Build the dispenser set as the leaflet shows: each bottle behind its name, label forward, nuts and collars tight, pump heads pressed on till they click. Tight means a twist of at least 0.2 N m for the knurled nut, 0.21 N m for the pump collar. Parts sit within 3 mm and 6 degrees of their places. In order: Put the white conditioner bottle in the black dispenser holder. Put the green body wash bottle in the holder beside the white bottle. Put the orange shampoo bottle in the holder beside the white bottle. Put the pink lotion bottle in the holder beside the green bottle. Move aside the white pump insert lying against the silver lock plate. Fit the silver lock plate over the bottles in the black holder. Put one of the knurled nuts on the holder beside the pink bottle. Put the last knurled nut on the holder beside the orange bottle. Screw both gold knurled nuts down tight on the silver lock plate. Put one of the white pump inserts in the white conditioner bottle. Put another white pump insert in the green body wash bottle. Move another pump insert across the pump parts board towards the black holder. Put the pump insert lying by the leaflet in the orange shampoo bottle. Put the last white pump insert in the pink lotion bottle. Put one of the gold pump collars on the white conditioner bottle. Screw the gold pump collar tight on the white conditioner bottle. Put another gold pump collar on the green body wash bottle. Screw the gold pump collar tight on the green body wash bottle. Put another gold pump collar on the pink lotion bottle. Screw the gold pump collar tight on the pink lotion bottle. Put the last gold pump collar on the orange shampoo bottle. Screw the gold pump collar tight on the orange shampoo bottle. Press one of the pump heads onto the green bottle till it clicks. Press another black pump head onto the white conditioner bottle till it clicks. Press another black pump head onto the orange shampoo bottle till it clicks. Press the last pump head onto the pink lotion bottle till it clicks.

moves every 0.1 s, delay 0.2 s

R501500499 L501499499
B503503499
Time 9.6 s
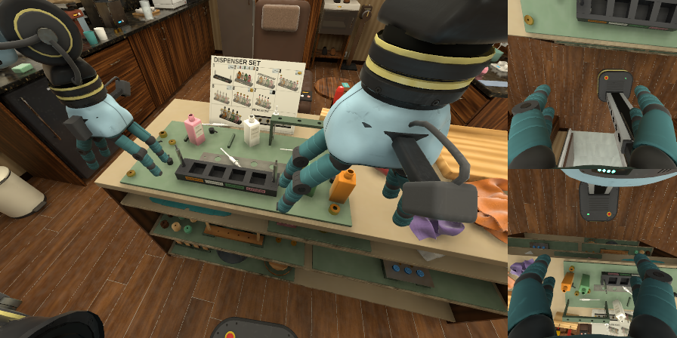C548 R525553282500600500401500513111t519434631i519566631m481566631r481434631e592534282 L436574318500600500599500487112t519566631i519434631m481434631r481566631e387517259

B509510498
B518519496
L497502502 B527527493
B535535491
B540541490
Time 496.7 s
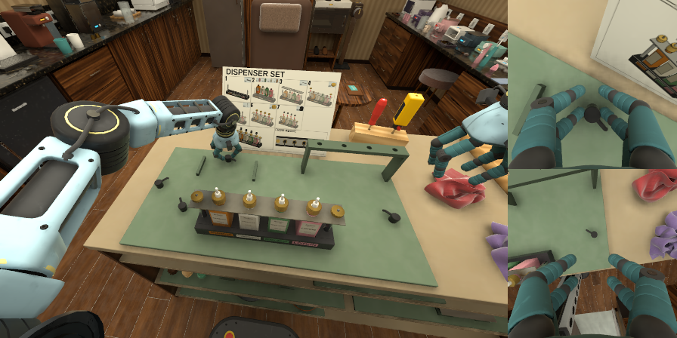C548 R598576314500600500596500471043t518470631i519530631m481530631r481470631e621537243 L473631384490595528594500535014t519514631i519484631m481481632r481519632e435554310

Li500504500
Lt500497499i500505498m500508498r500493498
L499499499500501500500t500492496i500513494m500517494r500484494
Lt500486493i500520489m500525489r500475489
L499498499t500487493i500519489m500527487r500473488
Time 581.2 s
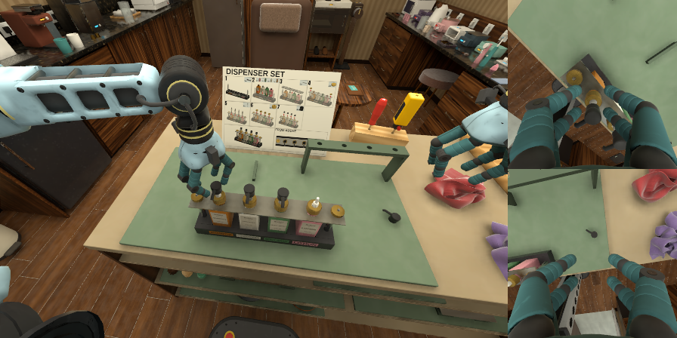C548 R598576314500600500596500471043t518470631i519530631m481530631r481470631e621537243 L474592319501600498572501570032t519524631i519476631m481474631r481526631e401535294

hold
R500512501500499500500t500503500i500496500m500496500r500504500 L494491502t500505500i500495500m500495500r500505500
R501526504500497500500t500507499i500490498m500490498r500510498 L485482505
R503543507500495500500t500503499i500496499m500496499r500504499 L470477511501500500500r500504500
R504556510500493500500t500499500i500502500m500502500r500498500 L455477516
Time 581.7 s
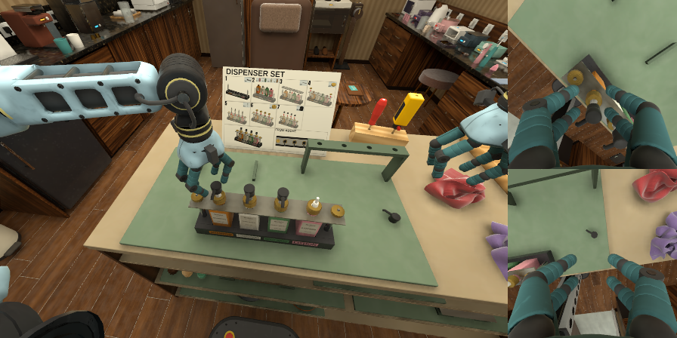C548 R599581315500600500596500473033t518475631i519524630m481524630r481475630e622538243 L471588320501600499572500570042t519529631i519471631m481471631r481529631e400535293

R505565511501492500500 L443481521
R505569512501491500500e500514510 L437483523
R505567511501492500500e498511513 L435485524
R504562510501492500500t500499500 L435486524501500501500
R504551508501494500500 L438487523
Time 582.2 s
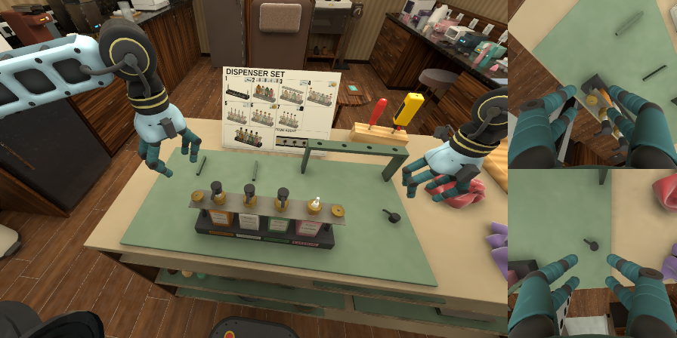C548 R601608321500600499599500484039t518473631i519528631m481528631r481472631e622544247 L447580330502600499572499570043t519530631i519470631m481470631r481530631e389539283

R503539506501495500500e499515509 L444488520
R502523503 L454490516
L466492512
L479495507
hold
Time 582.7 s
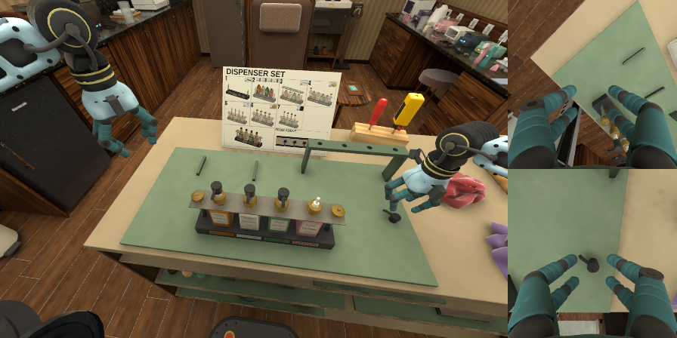C548 R602621323500600499599500489040t518472631i519528631m481528631r481472631e621548251 L427576337502600500572499570043t519530631i519470631m481470631r481530631e384542277

R500500499
hold
hold
hold
R500511499
R501523499501500500500
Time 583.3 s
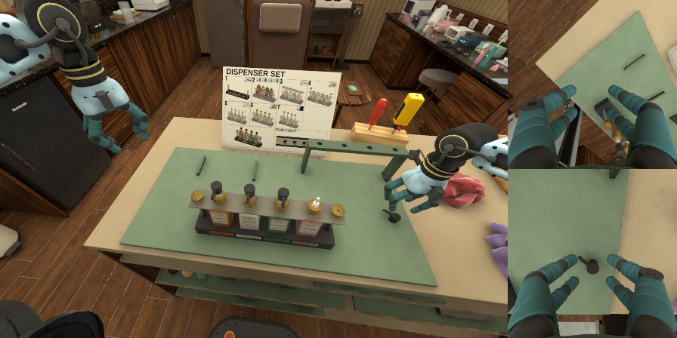C548 R602622323500600500599500489040t518472631i519528631m481528631r481472631e622549251 L425576338501600500572500569043t519530631i519470631m481470631r481530631e384542277

R501529499
R501526499
R500517499
hold
hold
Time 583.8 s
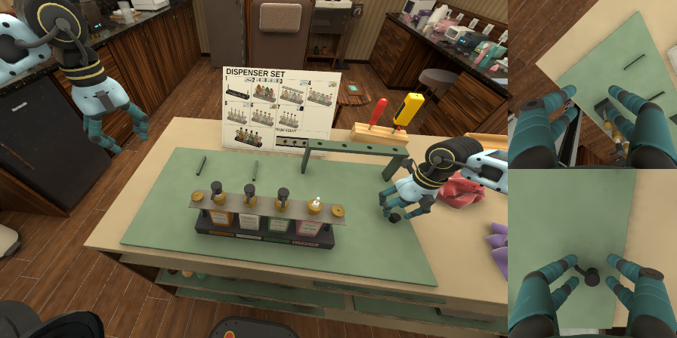C548 R602631323500600500599500489040t518472631i519528631m481528631r481472631e621551252 L425576338501600500572500569043t519530631i519470631m481470631r481530631e384542277

hold
hold
Rt500505500i500496500m500496500r500504500
hold
Rt500505500i500496500m500496500r500504500
Rt500505500i500496500m500496500r500504500
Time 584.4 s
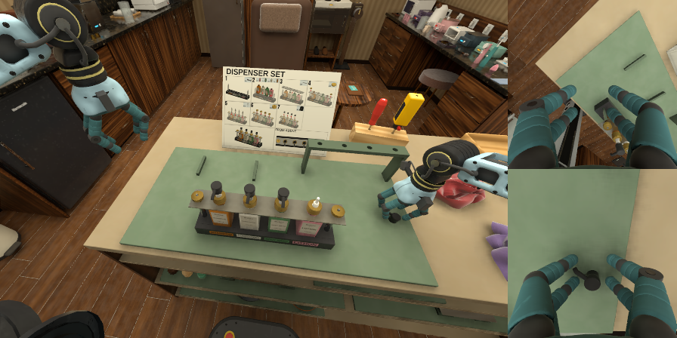C548 R602632323500600501599500489034t518475631i519526631m481525631r481474631e621552253 L425576338501600500572500570043t519530631i519470631m481470631r481530631e384542277

Rt500504500i500496500m500496500r500504500
Rt500505500i500496500m500496500r500504500
Rt500504500i500496500m500496500r500504500
Rt500504500i500496500m500496500r500504500
Rt500504500i500496500m500496500r500504500
